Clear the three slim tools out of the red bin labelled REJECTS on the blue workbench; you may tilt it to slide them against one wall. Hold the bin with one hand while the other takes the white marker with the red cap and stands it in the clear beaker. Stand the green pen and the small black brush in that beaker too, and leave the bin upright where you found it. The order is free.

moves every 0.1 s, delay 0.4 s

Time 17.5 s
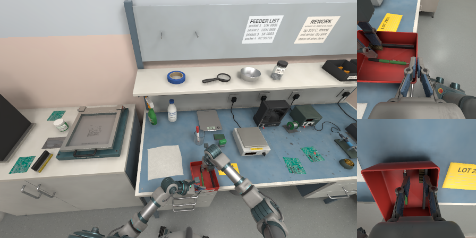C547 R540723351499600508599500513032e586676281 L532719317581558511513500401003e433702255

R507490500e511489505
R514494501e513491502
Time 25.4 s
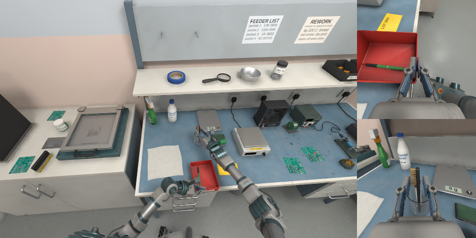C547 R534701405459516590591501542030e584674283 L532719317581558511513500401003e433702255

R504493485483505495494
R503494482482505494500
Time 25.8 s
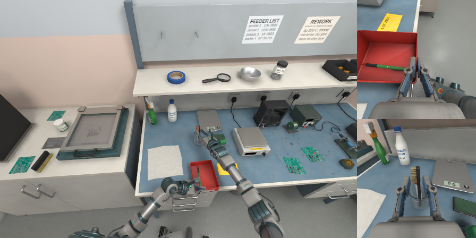C547 R535700402462529588592504539030e583678280 L532719317581558511513500401003e433702255

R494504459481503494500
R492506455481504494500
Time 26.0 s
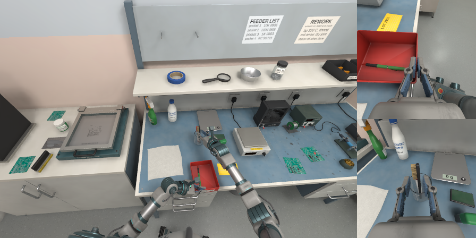C547 R536699399466542584594505535030e582679278 L532719317581558511513500401003e433702255

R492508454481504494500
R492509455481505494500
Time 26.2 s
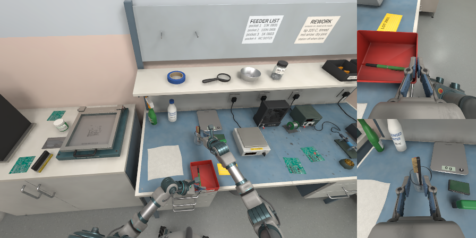C547 R536698393471555579595505531030e582680278 L532719317581558511513500401003e433702255

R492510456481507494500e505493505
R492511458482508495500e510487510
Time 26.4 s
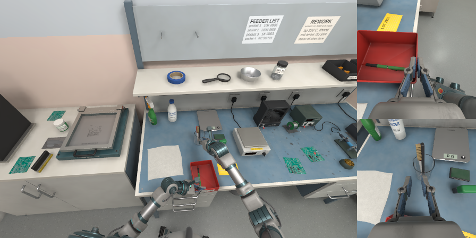C547 R535699384476566571596505528024e583680276 L532719317581558511513500401003e433702255

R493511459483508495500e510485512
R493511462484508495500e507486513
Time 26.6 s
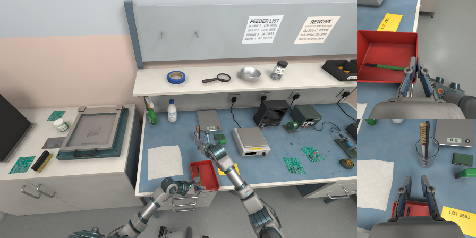C547 R533702374481576562597505524024e584681275 L532719317581558511513500401003e433702255

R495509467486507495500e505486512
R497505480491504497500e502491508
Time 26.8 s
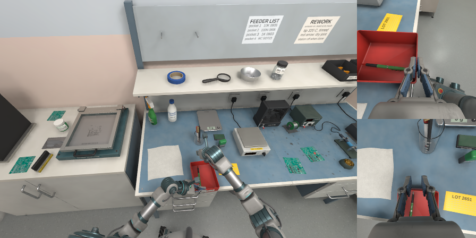C547 R532704365487584552598504518024e584681275 L532719317581558511513500401003e433702255

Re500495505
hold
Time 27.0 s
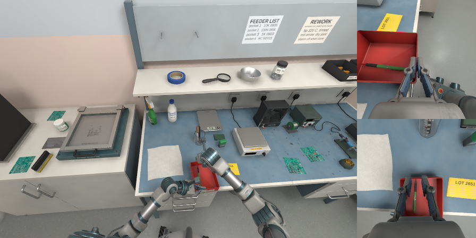C547 R530707357493590542599502512024e587678277 L532719317581558511513500401003e433702255

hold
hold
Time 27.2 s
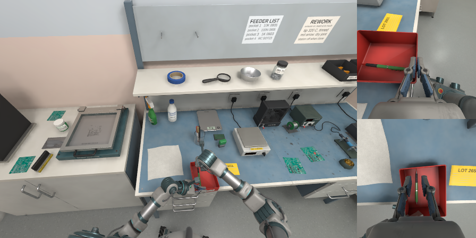C547 R529708350498594534600500507024e588676280 L532719317581558511513500401003e433703255

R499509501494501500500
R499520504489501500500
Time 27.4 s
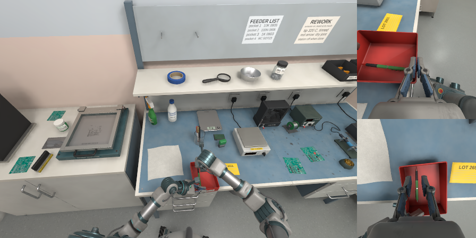C547 R529709350498594533600500507024e588675280 L532719317581558511513500401003e433702255

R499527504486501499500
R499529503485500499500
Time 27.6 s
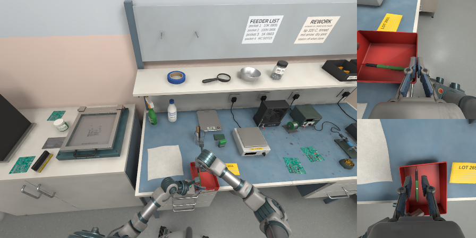C547 R529709350498594533600500507024e588674281 L532719317581558511513500401003e433702255

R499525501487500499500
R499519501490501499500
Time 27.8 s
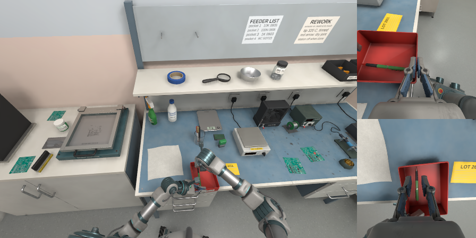C547 R529712351498596527600500506024e587674282 L532719317581558511513500401003e433702255

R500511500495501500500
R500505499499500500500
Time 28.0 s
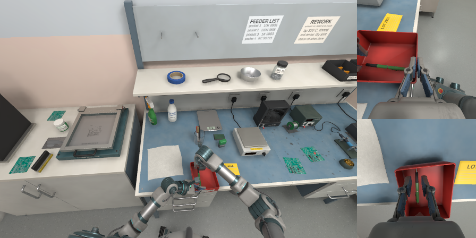C547 R529718352499599516600500505024e583674283 L532719317581558511513500401003e433702255

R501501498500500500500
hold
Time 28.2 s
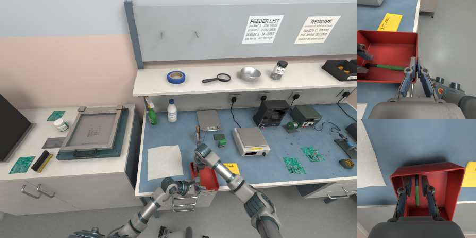C547 R529724352500600507600500505024e579673286 L532719317581558511513500401003e433702255

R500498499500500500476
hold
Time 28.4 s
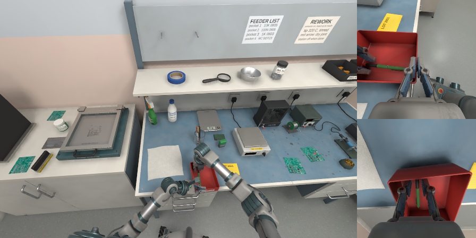C547 R529726352500600504600500505024e577673287 L532719317581558511513500401003e434702255

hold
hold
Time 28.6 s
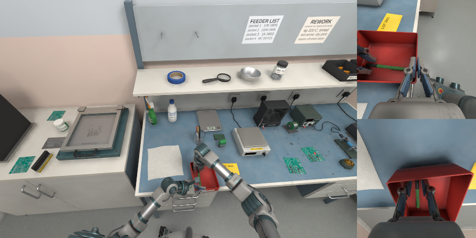C547 R529727352500600503600500505024e577673287 L532719317581558511513500401003e433702255

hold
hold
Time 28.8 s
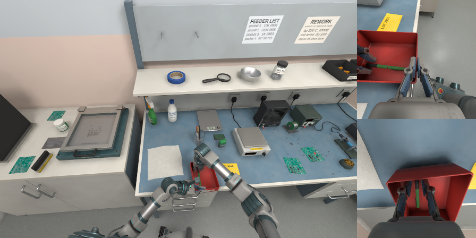C547 R529727352500600503600500505021e577673287 L532719317581558511513500401003e433702255

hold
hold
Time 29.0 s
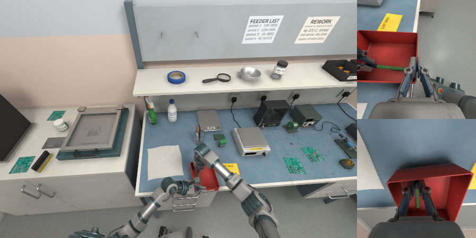C547 R529727352500600503600500505009e577673287 L532719317581558511513500401003e434702255

hold
hold
R501498499
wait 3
R500491496507499502500
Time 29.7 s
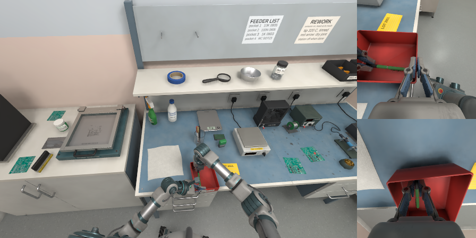C547 R529727352500600503600500505008e577673287 L532719317581558511513500401003e434702255

R500483494513498505500
R500479492516497506500
R499477491517497507500
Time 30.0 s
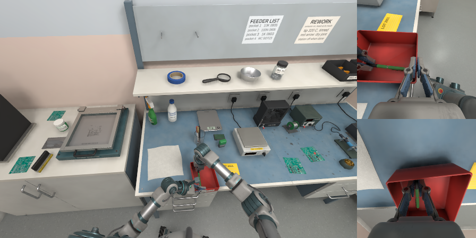C547 R529726352500600503600500505008e577673287 L532719317581558511513500401003e433702255

R499476493517497507500
R500476498517497507500
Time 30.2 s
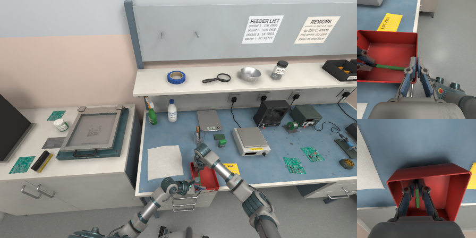C547 R529725352499600507600501506008e579674285 L532719317581558511513500401003e434702254

R502474507518497507500
R504472517518498507500
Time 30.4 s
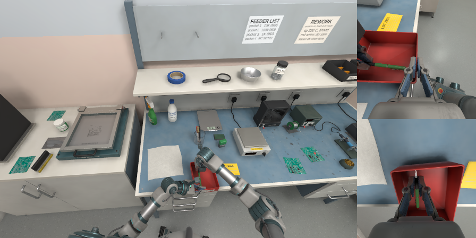C547 R529721350494598519600504508008e585675281 L532719317581558511513500401003e434702255

R506470529518498506500
R508469540518499506500
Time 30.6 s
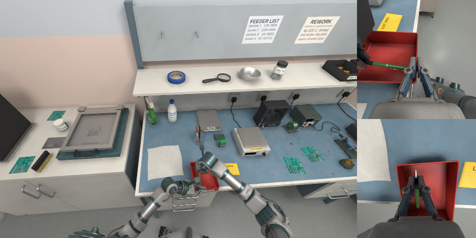C547 R529716349489594532599508511008e591677277 L532719317581558511513500401003e433702255

R509468544518499506500
R510467545519499506500
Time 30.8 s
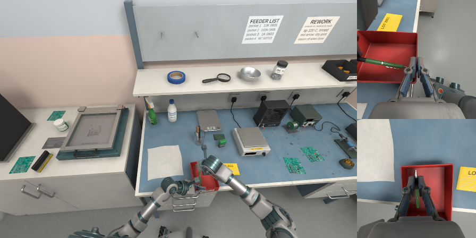C547 R529710351483588544598511514008e595677273 L532719317581558511513500401003e433702255

R509466545519498506500
R509466544519498507500
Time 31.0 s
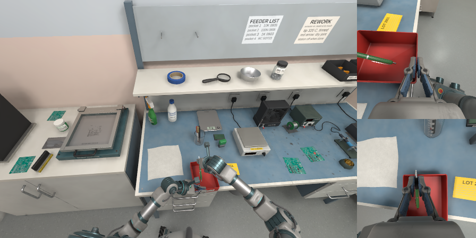C547 R531704357479581555597514517008e597676272 L532719317581558511513500401003e433702255

R509466544519499507500
R509468543519499506500
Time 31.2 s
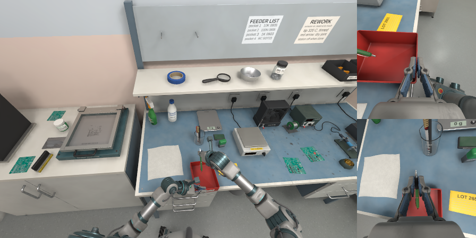C547 R533698366475572564597516520008e598675273 L532719317581558511513500401003e433702255

R509473543518498506500
R508480541518496507500
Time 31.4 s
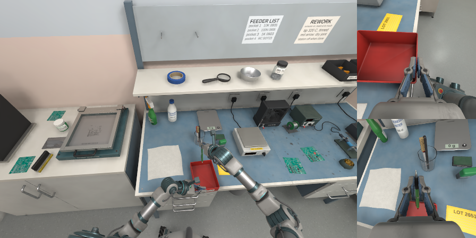C547 R535691376471562573596517524008e598673275 L532719317581558511513500401003e433702255

R506492536516495506500
R506500528513495504500
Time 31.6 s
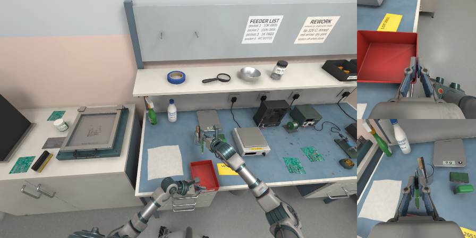C547 R537684386467549581594519527008e597672277 L532719317581558511513500401003e433702255

R505501516508497502500
R504499505
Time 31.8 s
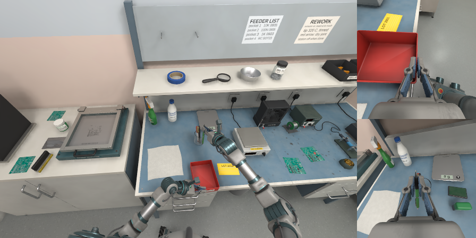C547 R539678396464537586593519531008e596670279 L532719317581558511513500401003e433702255

hold
hold
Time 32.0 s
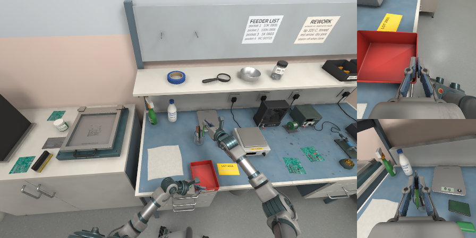C547 R540676404459524588591519537008e595667283 L532719317581558511513500401003e433702255

hold
hold
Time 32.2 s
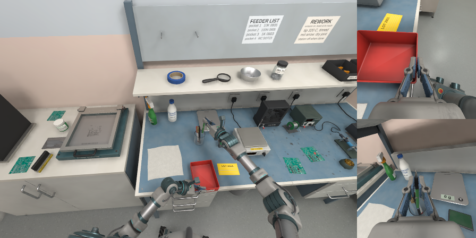C547 R542677408456517588589518541008e596663286 L532719317581558511513500401003e433702254

hold
hold
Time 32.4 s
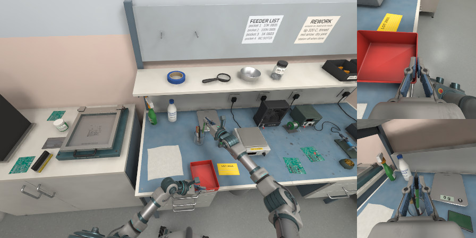C547 R542676408456517588589518541008e596662286 L532719317581558511513500401003e433702255

R498498498
R497498498
hold
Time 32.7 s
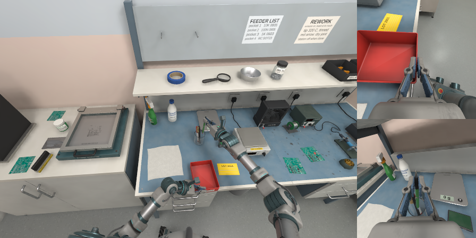C547 R542677408456517588590518541008e596662286 L532719317581558511513500401003e433702255

hold
hold
R500516497
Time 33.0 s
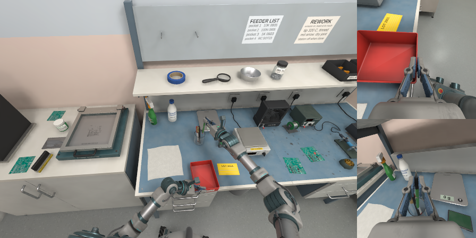C547 R542677408456517588590518541008e596663286 L532719317581558511513500401003e433702255

R500533496
R500542496
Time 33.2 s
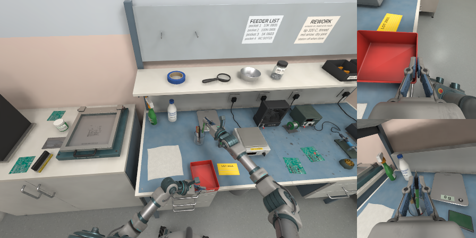C547 R542677408456517588590518541008e595663286 L532719317581558511513500401003e433702255

R501542496
R501537496
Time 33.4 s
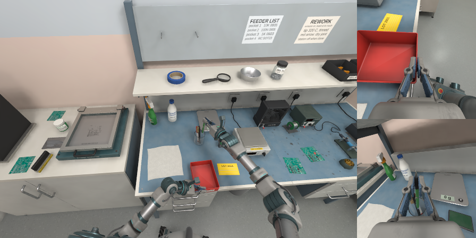C547 R542677408456517588589518541008e595663286 L532719317581558511513500401003e433702255

R500529496e489501506
R499515498
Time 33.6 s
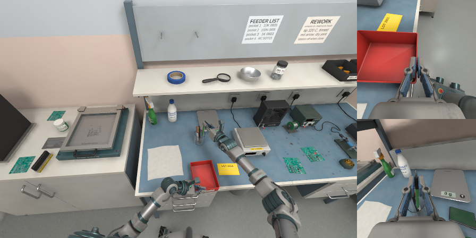C547 R542686408456517588589518541008e595664286 L532719317581558511513500401003e433702255

R499504498
hold
